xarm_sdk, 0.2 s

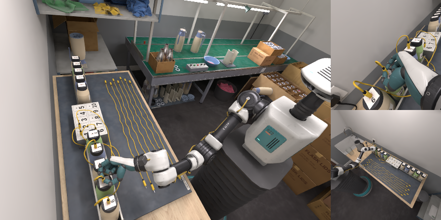R 720 -250 214, 81 18 -56, 25 -97 4, 0, tips 19 36 107, 19 57 107, 7 45 62, -10 43 56, -22 42 51. Base. Camera 792 17 870, -54 -50 -68, -80 57 21
arm.set_servo_cartesian([720.5, -249.5, 214.4, 175.6, -55.9, 18.1])
arm.set_gripper_position(4)
arm.move_thumb(18.8, 35.7, 107.2)
arm.move_index(18.6, 57.4, 106.7)
arm.move_middle(6.8, 44.7, 62.4)
arm.move_ring(-10.1, 42.7, 56.0)
arm.move_little(-22.0, 42.2, 50.8)
base.move(0.0, 0.0, 0.0)

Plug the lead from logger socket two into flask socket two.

arm.set_servo_cartesian([719.3, -248.4, 208.5, 173.5, -57.6, 19.8])
arm.set_gripper_position(0)
arm.move_thumb(21.5, 60.6, 89.0)
arm.move_index(24.0, 36.5, 91.8)
arm.move_middle(6.7, 44.7, 62.3)
arm.move_ring(-10.5, 42.2, 56.5)
arm.move_little(-21.6, 42.2, 50.8)
base.move(0.0, -0.2, 0.0)
